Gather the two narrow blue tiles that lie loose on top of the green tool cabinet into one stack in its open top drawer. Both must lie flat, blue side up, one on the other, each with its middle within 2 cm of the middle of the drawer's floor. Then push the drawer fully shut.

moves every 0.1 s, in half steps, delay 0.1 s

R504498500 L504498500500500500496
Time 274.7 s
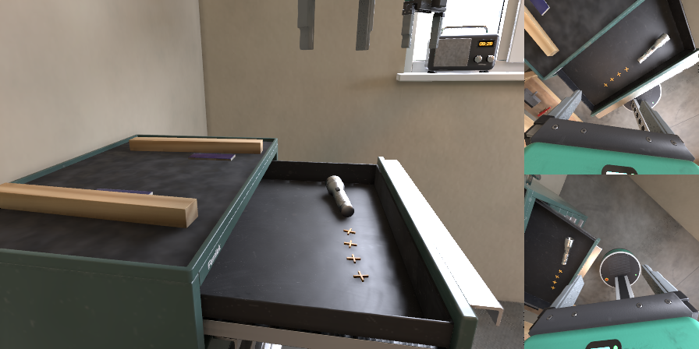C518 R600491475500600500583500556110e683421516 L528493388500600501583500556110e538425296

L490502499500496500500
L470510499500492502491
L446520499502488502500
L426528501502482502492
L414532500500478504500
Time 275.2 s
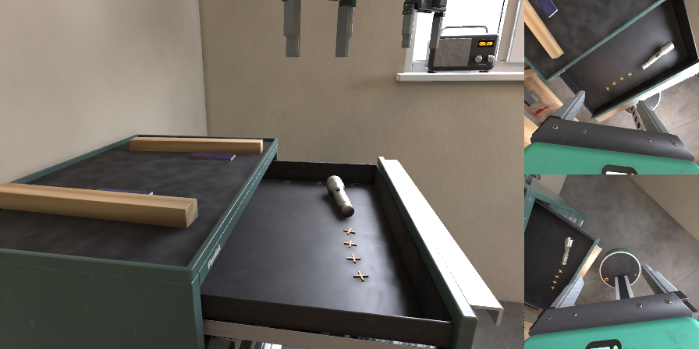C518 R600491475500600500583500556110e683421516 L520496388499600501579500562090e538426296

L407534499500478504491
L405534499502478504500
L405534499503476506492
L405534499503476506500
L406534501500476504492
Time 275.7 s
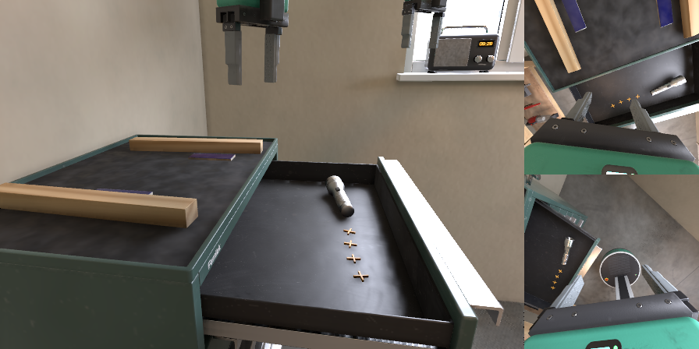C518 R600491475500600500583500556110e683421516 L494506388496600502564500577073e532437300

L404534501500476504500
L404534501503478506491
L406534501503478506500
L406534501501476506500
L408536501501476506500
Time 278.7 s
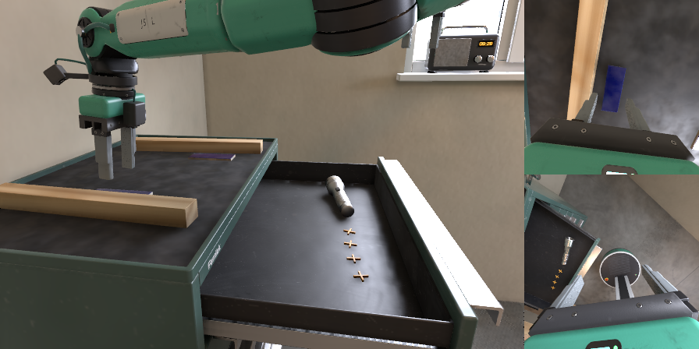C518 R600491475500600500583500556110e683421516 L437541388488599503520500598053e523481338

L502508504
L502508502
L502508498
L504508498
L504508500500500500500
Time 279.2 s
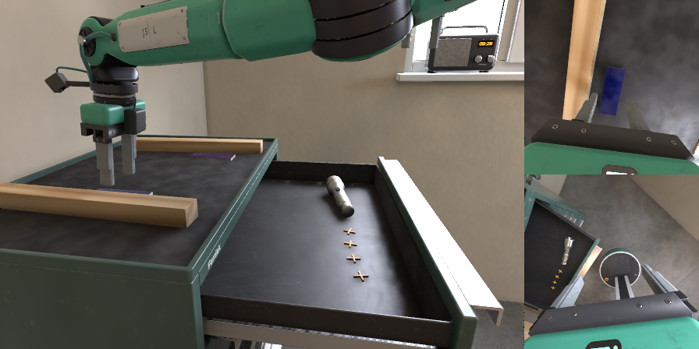C518 R600491475500600500583500556110e683421516 L436544389488599502519500598053e523483340

L504508500
L504508500
L504508498
L504508498
L504508500
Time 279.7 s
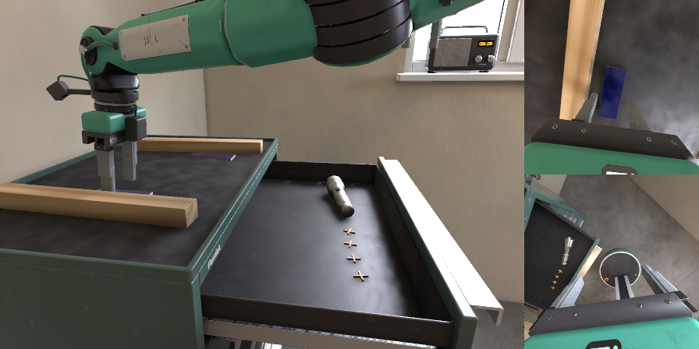C518 R600491475500600500583500556110e683421516 L436547389489599502519500598053e523484341

L504508500
L504508500
L504506498
L504504498
L504504500
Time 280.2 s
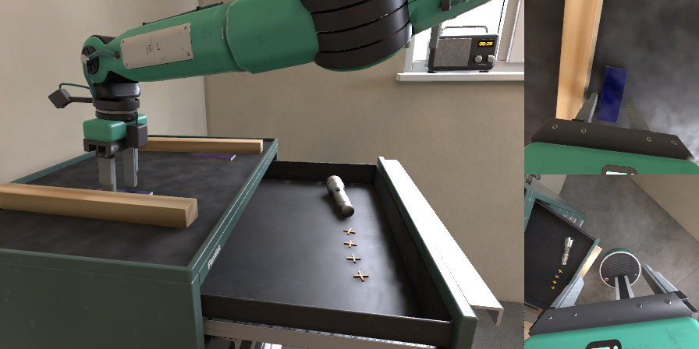C518 R600491475500600500583500556110e683421516 L436550389489599502519500598053e524485342

L504504500
L504504500
L504506500
L504506500
L504496500
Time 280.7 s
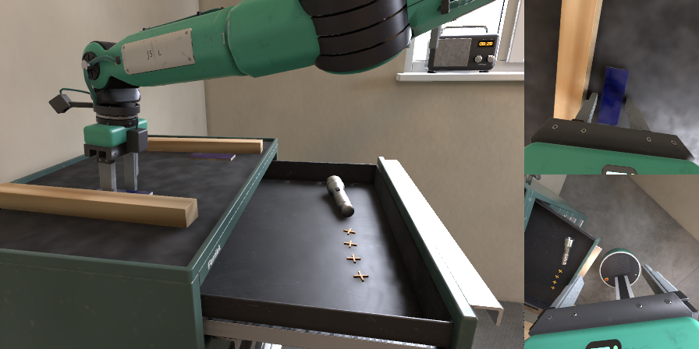C518 R600491475500600500583500556110e683421516 L436552389489599502519500598053e524485342

hold
hold
hold
hold
hold
L504496500500500500475
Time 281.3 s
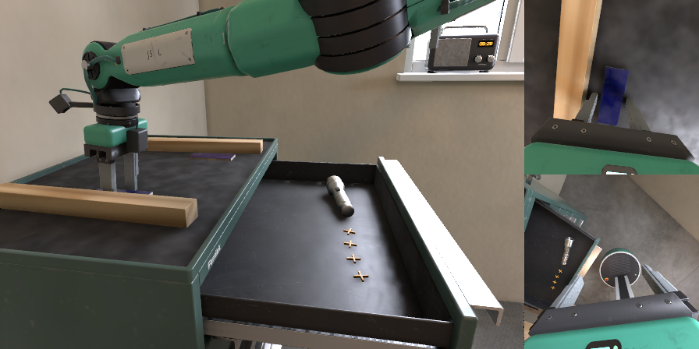C518 R600491475500600500583500556110e683421516 L436552389489599502519500598053e524485342

hold
hold
hold
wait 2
L504478498
L506458499
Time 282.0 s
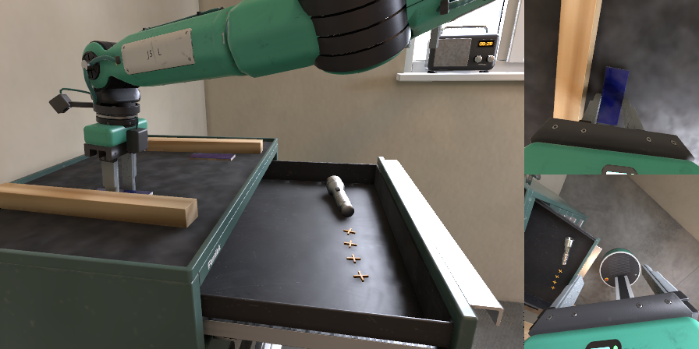C518 R600491475500600500583500556110e683421516 L436552389489599502519500598039e524485342

L518438502
L535428507
L561436512
L588454518
L604476520
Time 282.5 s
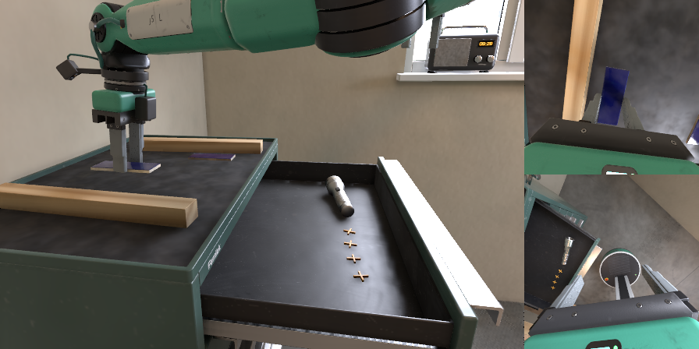C518 R600491475500600500583500556110e683421516 L443538391488599502519500598039e524481332

L609488522
L609496522
L609498524e509480463
L611498524
L609498522500498500500
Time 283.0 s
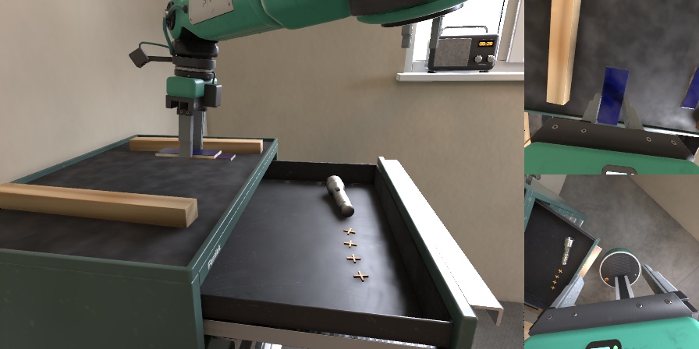C518 R600491475500600500583500556110e683421516 L473535398488599502519500598039e528474315

L609498522
L609498524
L609504524
L607512522
L598532521
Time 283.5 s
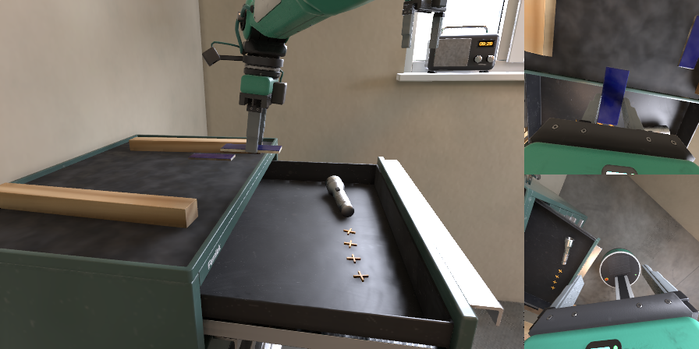C518 R600491475500600500583500556110e683421516 L498535403487599502519500598039e529473312

L586552518
L559576511
L535594505
L516604501
L506602499
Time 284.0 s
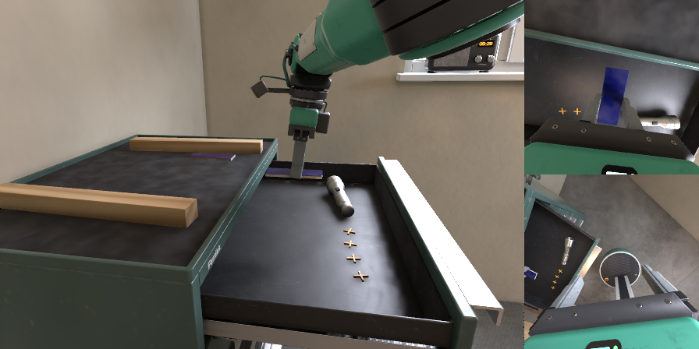C518 R600491475500600500583500556110e683421516 L516552407488599502518500598039e532484314

L504590498
L504574500
L502552500
L502536498
L502518498
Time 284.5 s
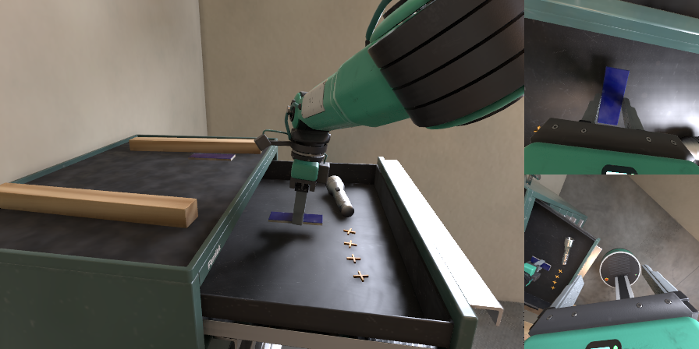C518 R600491475500600500583500556110e683421516 L517574408488599502518500598039e537496317

hold
hold
hold
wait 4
L500498502
L498500502
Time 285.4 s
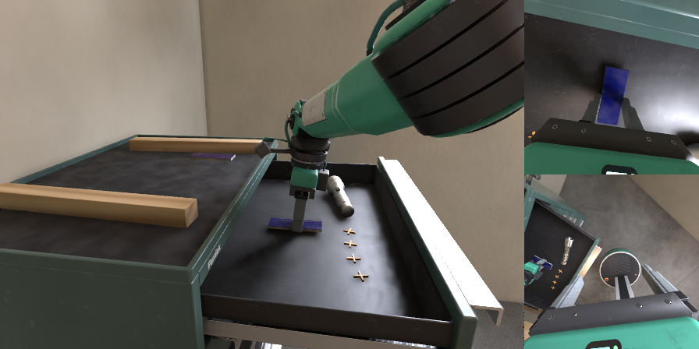C518 R600491475500600500583500556110e683421516 L517577408488599502518500598039e538497318

L498502504
L498502504
L500502502
L502504500
L504506500
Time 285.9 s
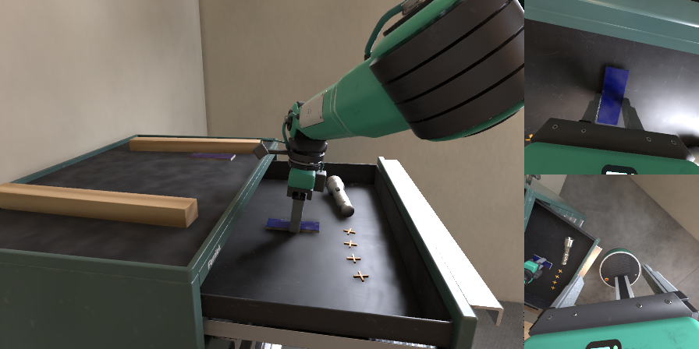C518 R600491475500600500583500556110e683421516 L516578409488599502518500598039e538498319

L504506500
L502498500
hold
hold
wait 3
L502498500500500500515
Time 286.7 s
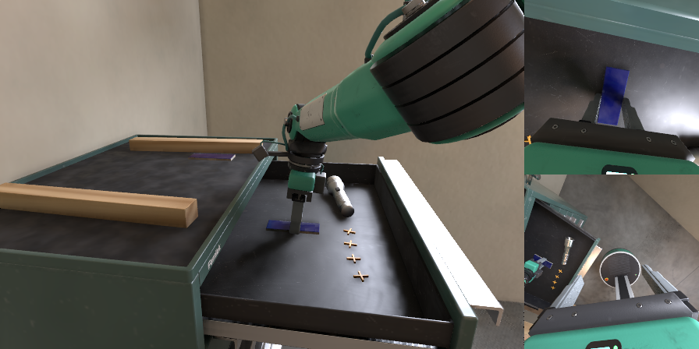C518 R600491475500600500583500556110e683421516 L516579409488599502518500598039e538498319

hold
hold
hold
hold
hold
L504476498
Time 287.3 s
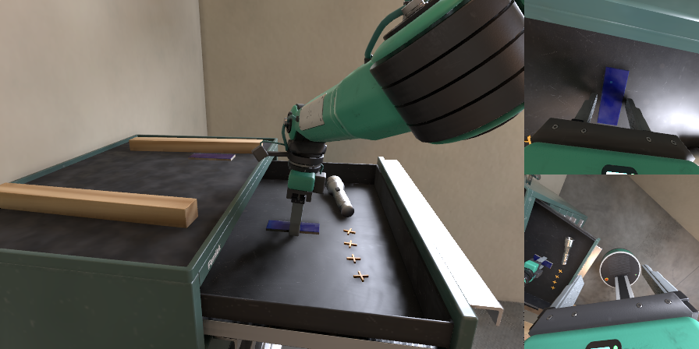C518 R600491475500600500583500556110e683421516 L516579409489599502519500598054e538498319

L504452500
L502426500
L502408500
L502394500
L500388502
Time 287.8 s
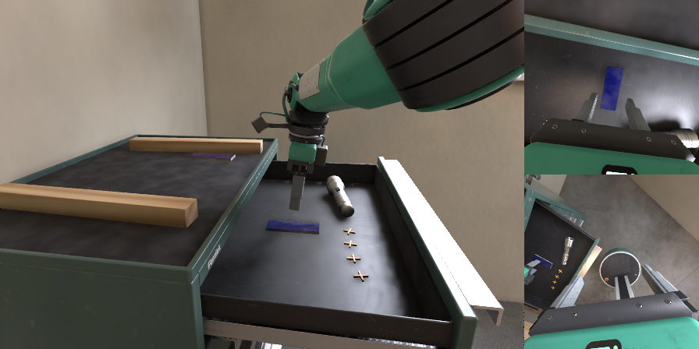C518 R600491475500600500583500556110e683421516 L516562409488599502519500598054e535492317

L489388513498500498500
L474398527497500494500
L454422544499500494500
L435446560499498494500
L426470571499498494500
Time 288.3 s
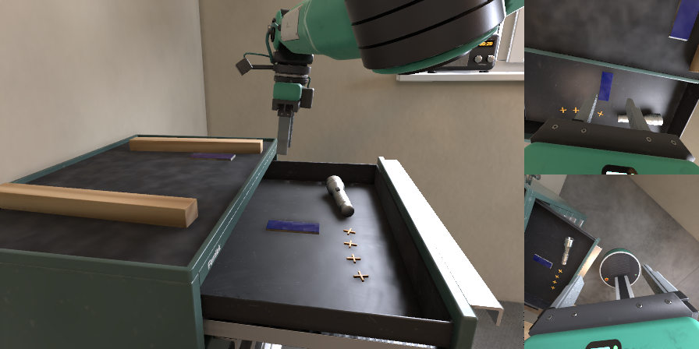C518 R600491475500600500583500556110e683421516 L508537415491600502518500598054e530485321

L421486574497500494500
L421496574498500496500
L419498574500500496500
L419500574500500496500
L420504572500500498500
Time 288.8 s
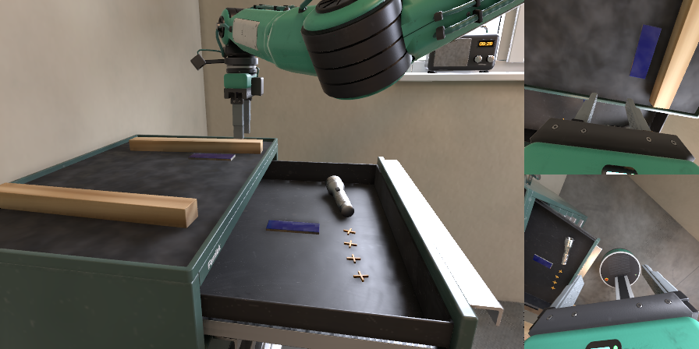C518 R600491475500600500583500556110e683421516 L486535435498600500518500598054e527492348

L428512565500500500500
L439520554
L457528536500500502500
L476532520
L491522507
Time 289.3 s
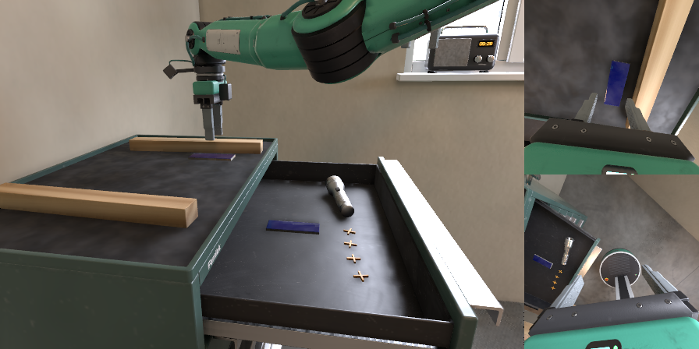C518 R600491475500600500583500556110e683421516 L470540450501600500518500598054e526489374

hold
hold
hold
hold
hold
hold
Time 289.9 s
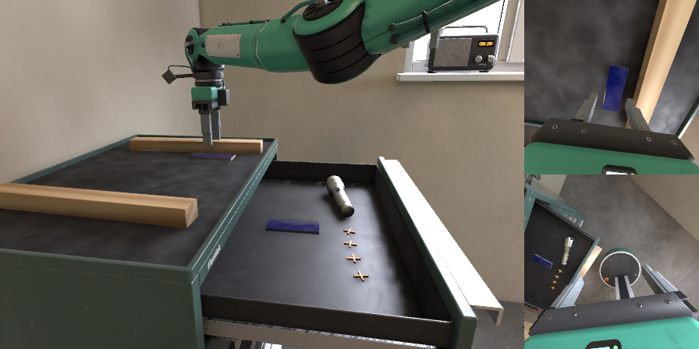C518 R600491475500600500583500556110e683421516 L469542450500600500518500598054e527489376

L504498498
hold
L504498500
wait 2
L502498500
L500502502
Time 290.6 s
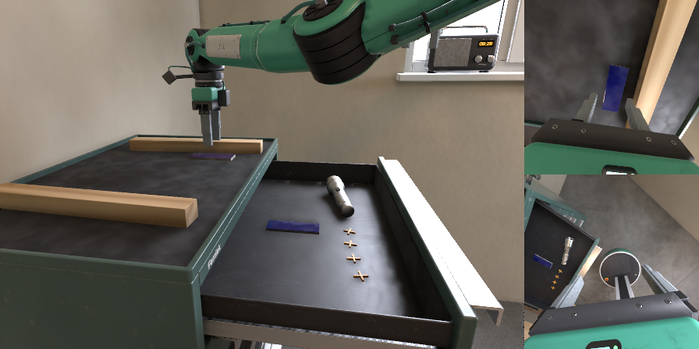C518 R600491475500600500583500556110e683421516 L469542450500600500518500598054e527490376

L500506502
L500508502
L498506502
L498506502
L498506502
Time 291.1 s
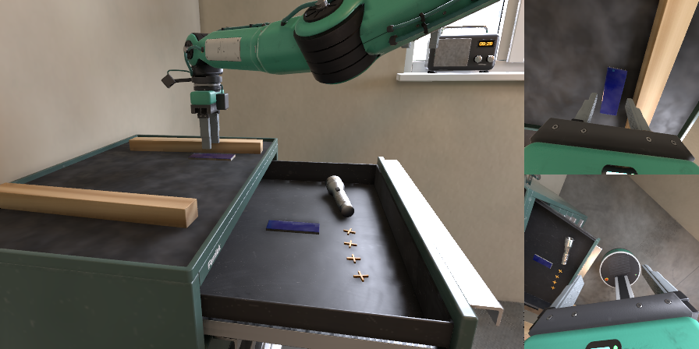C518 R600491475500600500583500556110e683421516 L468544451500600500518500598054e527490378

L500506504
L502508502
L504508500500502500500
L504508498
L504508500
